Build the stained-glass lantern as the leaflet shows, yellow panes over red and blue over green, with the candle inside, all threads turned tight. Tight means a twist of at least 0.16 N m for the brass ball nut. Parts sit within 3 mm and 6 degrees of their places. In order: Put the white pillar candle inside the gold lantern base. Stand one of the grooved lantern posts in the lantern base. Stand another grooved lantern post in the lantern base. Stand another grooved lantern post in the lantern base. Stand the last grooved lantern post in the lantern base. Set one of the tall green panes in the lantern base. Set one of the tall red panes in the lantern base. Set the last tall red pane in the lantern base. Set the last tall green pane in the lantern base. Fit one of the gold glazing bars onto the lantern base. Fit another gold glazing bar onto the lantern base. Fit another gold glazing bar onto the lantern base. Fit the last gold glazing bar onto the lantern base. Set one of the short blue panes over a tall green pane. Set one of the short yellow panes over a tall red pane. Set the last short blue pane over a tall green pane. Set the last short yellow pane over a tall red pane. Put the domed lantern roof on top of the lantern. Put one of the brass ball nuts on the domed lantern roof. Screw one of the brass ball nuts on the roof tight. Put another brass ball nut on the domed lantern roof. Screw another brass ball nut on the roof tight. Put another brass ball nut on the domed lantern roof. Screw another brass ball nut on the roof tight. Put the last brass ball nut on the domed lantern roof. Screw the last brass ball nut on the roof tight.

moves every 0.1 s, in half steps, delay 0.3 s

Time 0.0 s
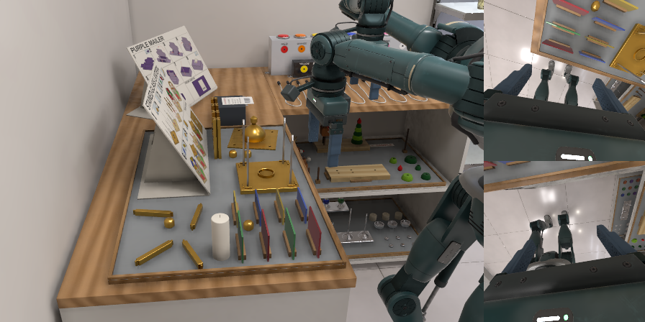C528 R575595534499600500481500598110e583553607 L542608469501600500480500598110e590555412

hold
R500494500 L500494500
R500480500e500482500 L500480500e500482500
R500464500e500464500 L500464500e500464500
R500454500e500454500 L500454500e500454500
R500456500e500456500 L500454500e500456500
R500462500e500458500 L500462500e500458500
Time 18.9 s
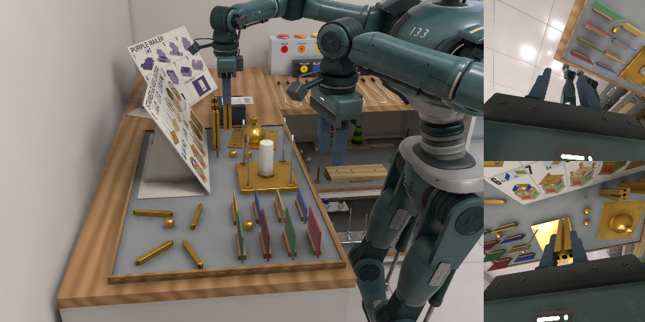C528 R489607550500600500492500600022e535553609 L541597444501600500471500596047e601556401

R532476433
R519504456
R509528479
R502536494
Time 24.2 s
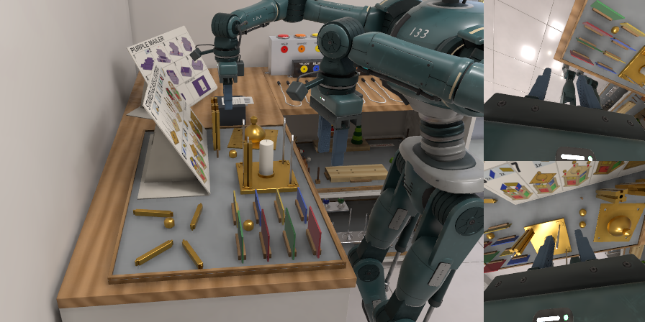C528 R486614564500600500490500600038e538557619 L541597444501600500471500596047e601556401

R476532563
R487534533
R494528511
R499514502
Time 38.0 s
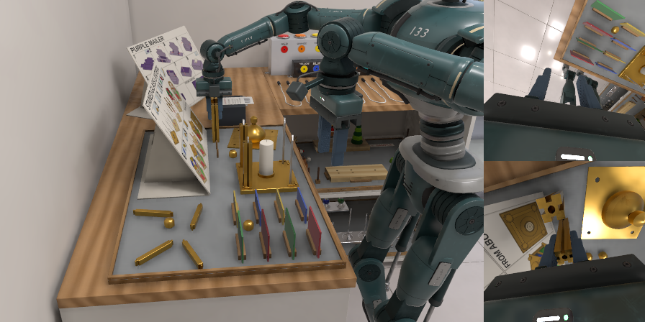C528 R476641603500600500599500510022e543567630 L541597444501600500471500596047e601556401

R498474499
R500444500
R500412500
R500408500
R500428500
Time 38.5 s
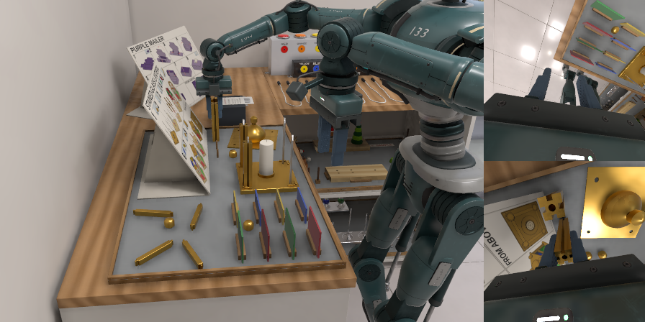C528 R476639603500600500599500510022e543566630 L541597444501600500471500596047e601556401

R499460502
R499484502
hold
hold
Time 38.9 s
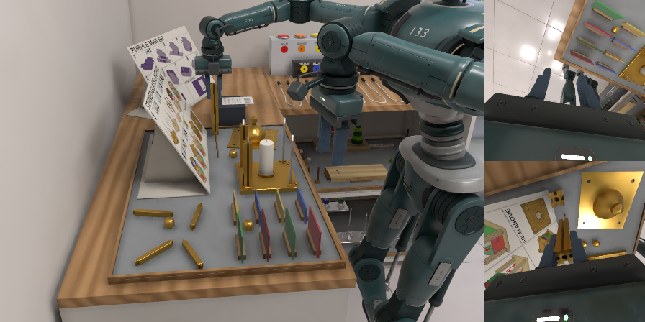C528 R476621603500600500599500510022e544559632 L541597444501600500471500596047e601556401

hold
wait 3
R510496487
R522490472
R539478447
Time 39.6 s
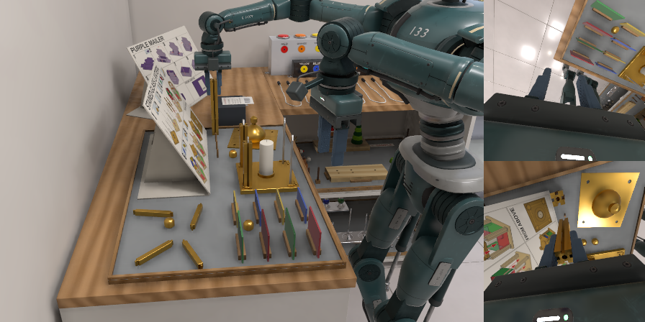C528 R476620603500600500599500510022e544559632 L541597444501600500471500596047e601556401

R555468424e508474503
R564462408e504468495
R571462403
R572462401
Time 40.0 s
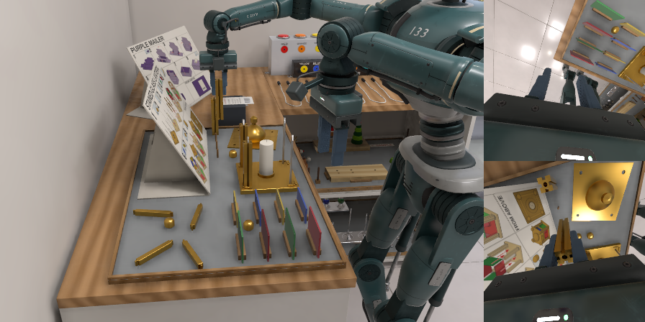C528 R484617592499600500599501510022e546556633 L541597444501600500471500596047e601556401

R569462402
R569462402
R569460402
R571462403e485464450
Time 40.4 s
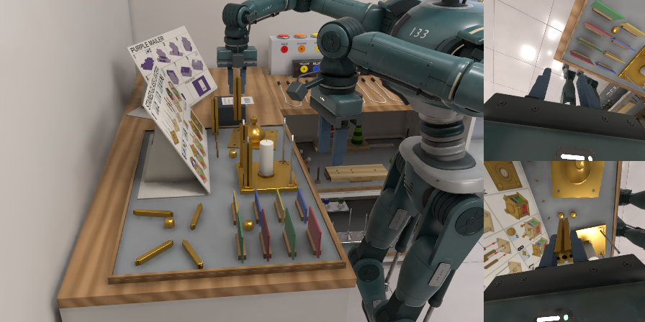C528 R498609572499600500599501510022e544550630 L541597444501600500471500596047e601556401

R569462402
R570462400
R569462402
R566464409
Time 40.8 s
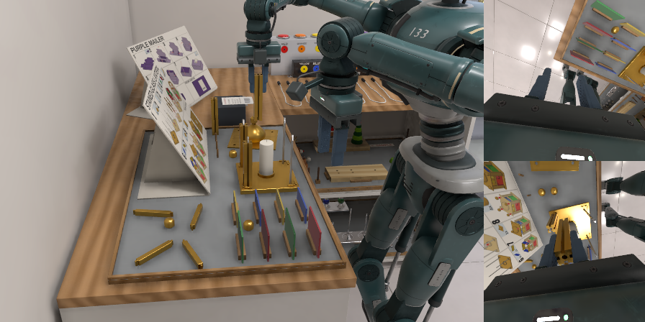C528 R513600551499600500599501510022e541543619 L541597444501600500471500596047e601556401

R558470419
R545494439
R528518461
R512534481
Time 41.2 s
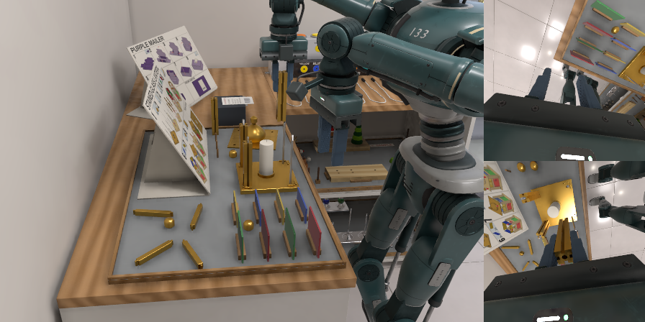C528 R527593531499600500599501510022e539537604 L541597444501600500471500596047e601556401

R502536494e495508493
R500524500
hold
hold
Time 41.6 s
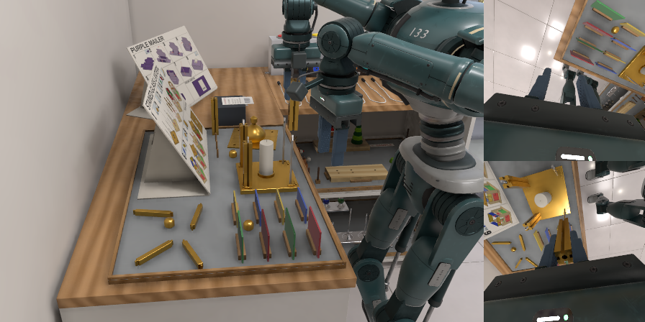C528 R530599526500600500599500510022e537538599 L541597444501600500471500596047e601556401

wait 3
R500498500
hold
R500498500
hold
hold
R499500502500502500500
R500500503
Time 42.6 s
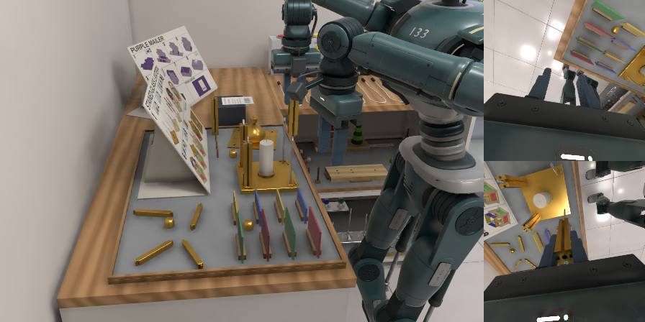C528 R530599526500600499599500510022e537538600 L541597444501600500471500596047e601556401

R502502501
R502506501
R500510500
R500510500
R500508500
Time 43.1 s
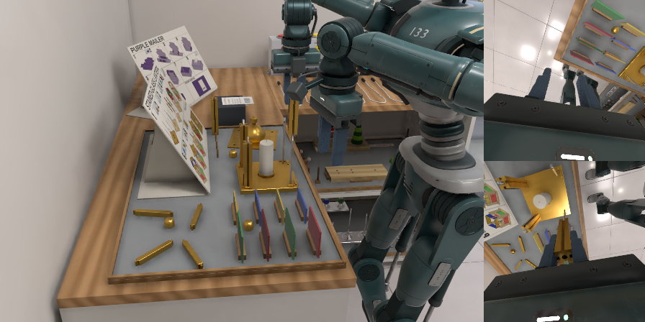C528 R530600526500600499600500509022e537538600 L541597444501600500471500596047e601556401

hold
hold
hold
R500516500
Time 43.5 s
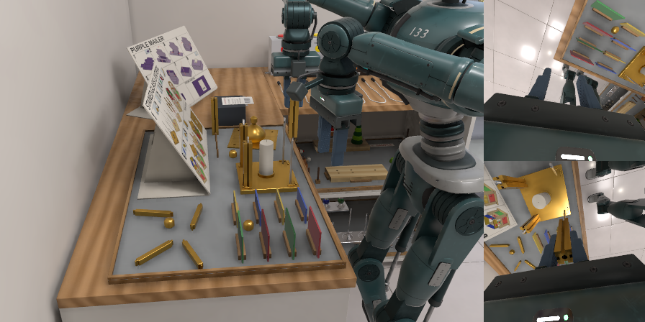C528 R530602526500600499600500510022e537539600 L541597444501600500471500596047e601556401

R500538500
R499566502502500501500
R499584502
R499592502
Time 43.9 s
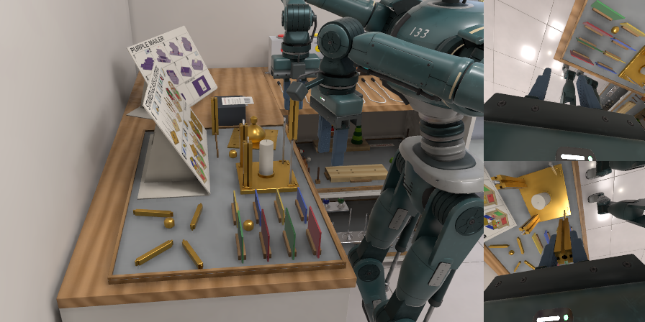C528 R530604526500600499600500510022e537540600 L541597444501600500471500596047e601556401

R499594502
R499588502
R498576503502500501500
R498554503
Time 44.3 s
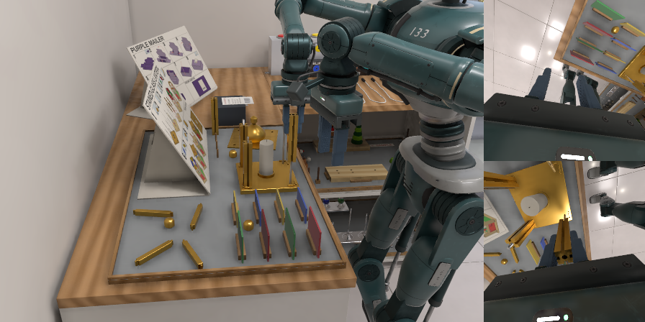C528 R530622526499600499600501510022e534548598 L541597444501600500471500596047e601556401

R498534503e498512493
R498516503e499500494
hold
hold
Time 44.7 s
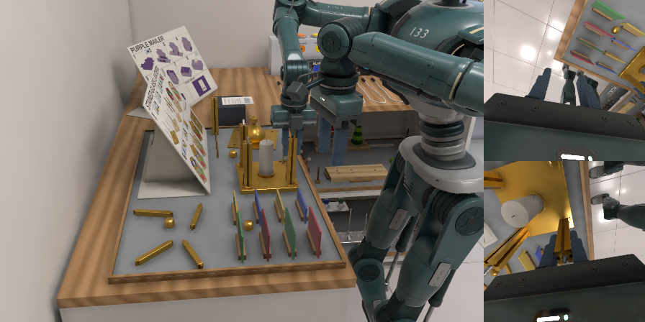C528 R530637526499600500600501510022e532557596 L541597444501600500471500596047e601556401

hold
R500500500500500500500
hold
hold
hold
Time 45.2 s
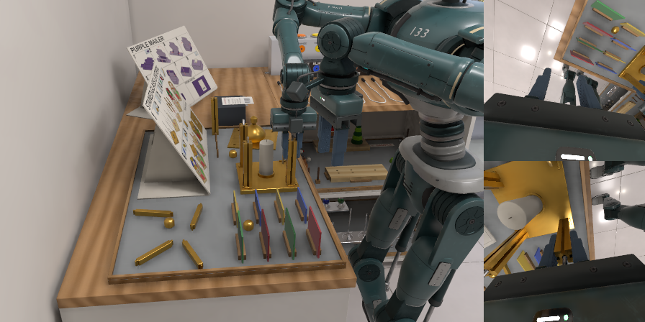C528 R530637526499600500600501510022e532556595 L541597444501600500471500596047e601556401

R500500500500500500516
hold
hold
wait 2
R499488502
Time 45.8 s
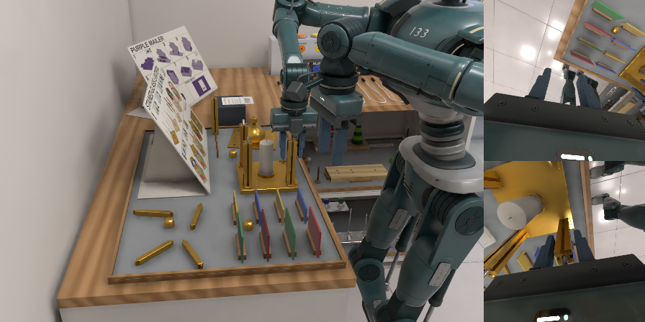C528 R530637526499600500600501510038e532556595 L541597444501600500471500596047e601556401

R499470502
R499438502
R498408503
R489398517
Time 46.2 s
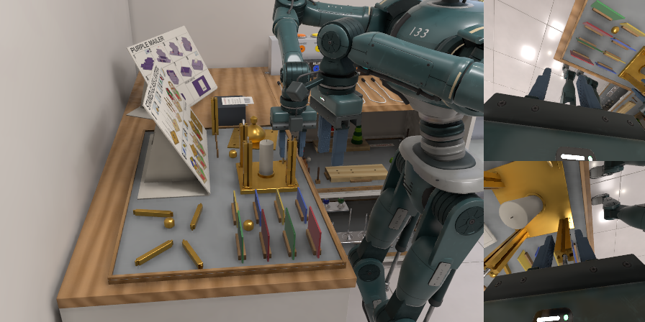C528 R530636526499600500600501510038e532556596 L541597444501600500471500596047e601556401

R480408535
R462434562
R446464585
R438490602e524502583
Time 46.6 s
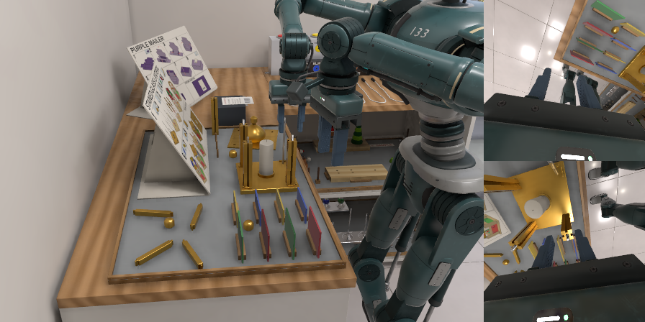C528 R528615530499600499600501510038e535546602 L541597444501600500471500596047e601556401

R435504606e527508579
R435510606
R435512606
R433512608
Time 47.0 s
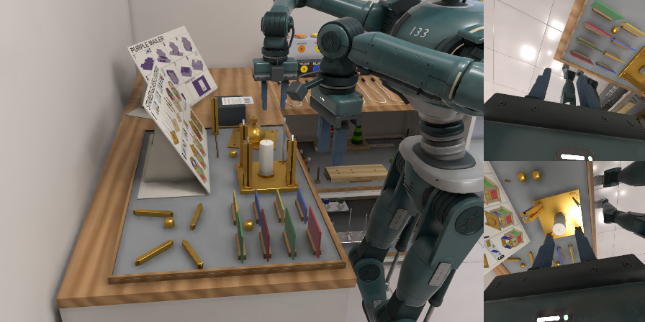C528 R516610550499600499600501510038e540546619 L541597444501600500471500596047e601556401

R433512608
R435512606
R433512605e519512530
R433512605e514510521
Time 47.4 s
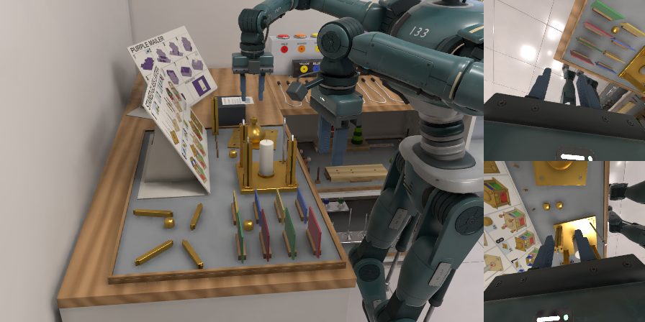C528 R504613570499600499600501510038e545549630 L541597444501600500471500596047e601556401

R432510607e509512515
R435510606
R436510605
R444516591
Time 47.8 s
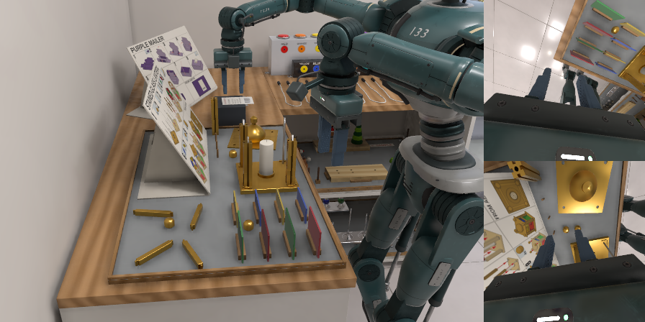C528 R488616596500600499600500510038e549553638 L541597444501600500471500596047e601556401

R455522571
R471530543
R485532519
R493524505
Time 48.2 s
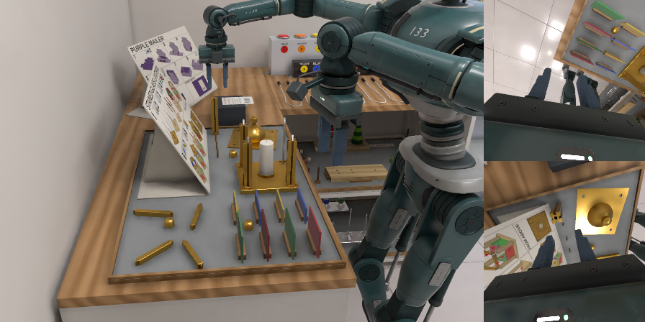C528 R477619615500600499600500510038e548557637 L541597444501600500471500596047e601556401

hold
hold
R501500498
hold
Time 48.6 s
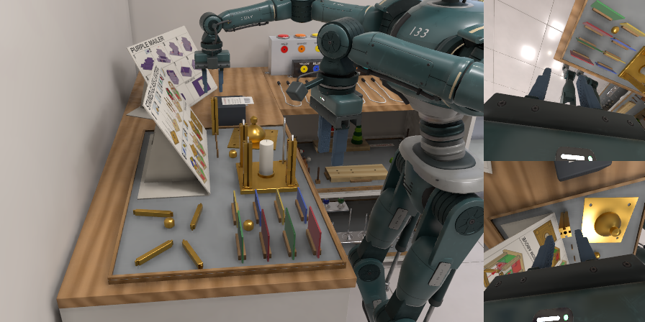C528 R475624618500600500600500510038e546560635 L541597444501600500471500596047e601556401

R500510500
R500520500
R501536498
R501546498
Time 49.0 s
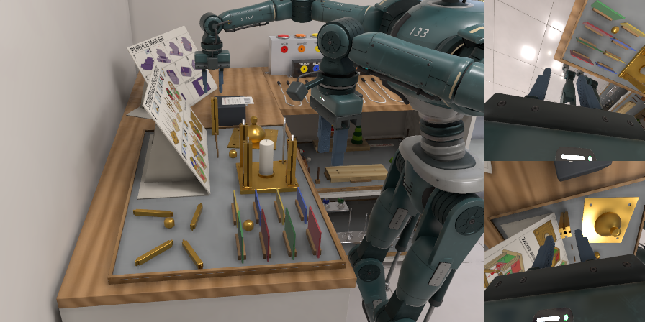C528 R475625618500600500600500510038e547560636 L541597444501600500471500596047e601556401

R501554498
R500552500
R500544500
R500534500
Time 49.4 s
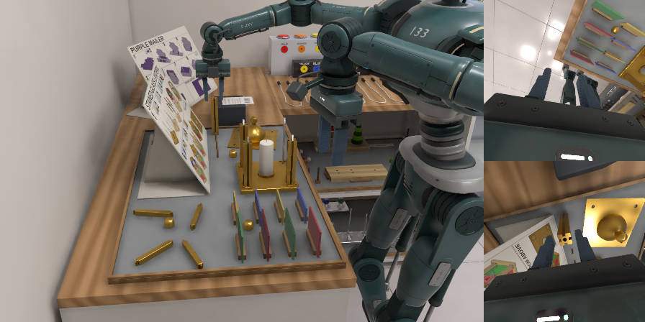C528 R475632618500600500600500510038e546563635 L541597444501600500471500596047e601556401

R500520500
hold
hold
R500500500500500500462
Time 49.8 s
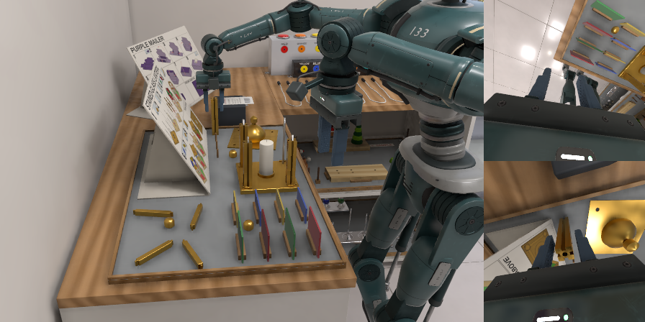C528 R475641618500600500600500510038e545568634 L541597444501600500471500596047e601556401

hold
hold
hold
R500498500
